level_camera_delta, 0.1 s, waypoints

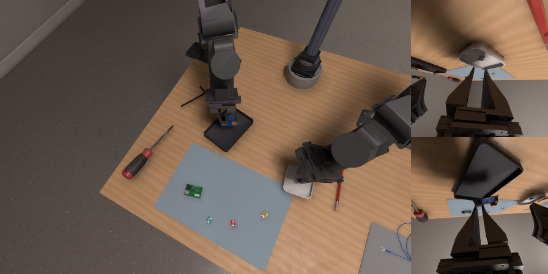R 0 561 327, 0 80 -60, 100 -1 -2, 11. L 191 585 168, -63 77 -12, 17 -1 -99, 22. Camera 625, -8 89 44, 100 9 0

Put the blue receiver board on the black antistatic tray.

R500500500500500500491 L503485502500500499500
